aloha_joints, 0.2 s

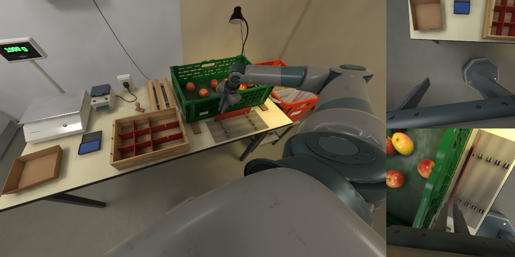R joints 64 75 -77 116 -108 77 -51, 513 -451 118, 14 -2 -99, -99 -7 -14, 15. L joints 96 88 -71 133 108 -108 48, 353 452 349, 0 0 -100, 0 -100 0, 128. Torso joints 706. Base. Head -29 54. Camera 117 -35 681, 51 -28 -81, -48 -88 0
[1.669, 1.536, -1.234, 2.321, 1.880, -1.882, 0.835, 1.00, 1.125, 1.301, -1.343, 2.032, -1.882, 1.345, -0.887, 0.12, 0.706, 0.000, 0.000, 0.000, -0.503, 0.942]

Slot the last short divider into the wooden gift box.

[1.669, 1.535, -1.235, 2.321, 1.879, -1.882, 0.836, 1.00, 1.076, 1.405, -1.331, 1.964, -1.869, 1.251, -0.836, 0.12, 0.706, 0.000, 0.000, 0.000, -0.502, 0.942]
